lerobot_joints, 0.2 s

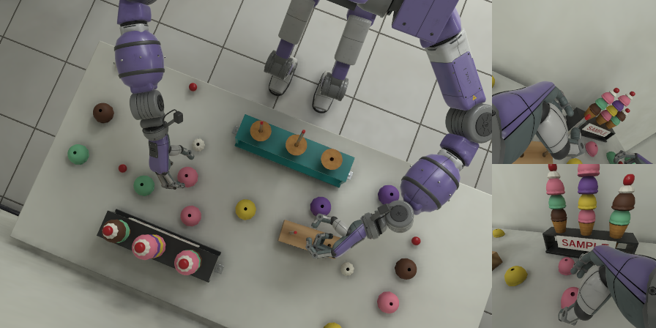R joints 90 60 -77 90 86 -27 34, 593 -210 817, 0 57 -82, 100 0 0, 66, tips 15 6 124, 24 87 126, 7 87 126, -10 40 66. L joints 73 50 -48 81 132 -30 8, 628 148 929, 4 -97 -24, -100 -4 1, 13, tips 17 -27 107, 18 -67 108, 7 -44 74, -10 -40 66. Torso joints 373. Base. Camera 695 16 2256, -12 -5 -99, -37 93 0
{"right_j1.pos": 89.6, "right_j2.pos": 59.9, "right_j3.pos": -77.4, "right_j4.pos": 89.9, "right_j5.pos": 86.0, "right_j6.pos": -27.3, "right_j7.pos": 34.5, "right_grip.pos": 68, "right_thumb_x.pos": 14.7, "right_thumb_y.pos": 6.5, "right_thumb_z.pos": 124.5, "right_index_x.pos": 24.0, "right_index_y.pos": 86.8, "right_index_z.pos": 125.5, "right_middle_x.pos": 6.7, "right_middle_y.pos": 87.4, "right_middle_z.pos": 125.6, "right_ring_x.pos": -9.8, "right_ring_y.pos": 40.1, "right_ring_z.pos": 65.9, "left_j1.pos": 73.3, "left_j2.pos": 49.6, "left_j3.pos": -48.2, "left_j4.pos": 81.2, "left_j5.pos": 132.1, "left_j6.pos": -30.0, "left_j7.pos": 7.8, "left_grip.pos": 14, "left_thumb_x.pos": 17.3, "left_thumb_y.pos": -26.9, "left_thumb_z.pos": 106.6, "left_index_x.pos": 17.8, "left_index_y.pos": -66.6, "left_index_z.pos": 108.1, "left_middle_x.pos": 6.7, "left_middle_y.pos": -43.6, "left_middle_z.pos": 73.8, "left_ring_x.pos": -10.1, "left_ring_y.pos": -40.1, "left_ring_z.pos": 65.6, "t1.pos": 372.8, "forward.pos": 0.0, "left.pos": 0.0, "turn_left.pos": 0.0}

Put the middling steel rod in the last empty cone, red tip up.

{"right_j1.pos": 89.7, "right_j2.pos": 59.9, "right_j3.pos": -77.4, "right_j4.pos": 89.9, "right_j5.pos": 86.0, "right_j6.pos": -27.3, "right_j7.pos": 34.4, "right_grip.pos": 69, "right_thumb_x.pos": 14.8, "right_thumb_y.pos": 7.0, "right_thumb_z.pos": 124.5, "right_index_x.pos": 24.0, "right_index_y.pos": 86.2, "right_index_z.pos": 125.5, "right_middle_x.pos": 6.7, "right_middle_y.pos": 87.6, "right_middle_z.pos": 125.6, "right_ring_x.pos": -9.8, "right_ring_y.pos": 40.1, "right_ring_z.pos": 66.0, "left_j1.pos": 66.8, "left_j2.pos": 48.9, "left_j3.pos": -47.7, "left_j4.pos": 83.6, "left_j5.pos": 130.6, "left_j6.pos": -18.0, "left_j7.pos": 6.9, "left_grip.pos": 14, "left_thumb_x.pos": 17.3, "left_thumb_y.pos": -26.9, "left_thumb_z.pos": 106.6, "left_index_x.pos": 18.3, "left_index_y.pos": -66.0, "left_index_z.pos": 108.1, "left_middle_x.pos": 6.7, "left_middle_y.pos": -43.4, "left_middle_z.pos": 73.5, "left_ring_x.pos": -10.0, "left_ring_y.pos": -40.1, "left_ring_z.pos": 65.6, "t1.pos": 372.6, "forward.pos": 0.1, "left.pos": 0.1, "turn_left.pos": 0.0}
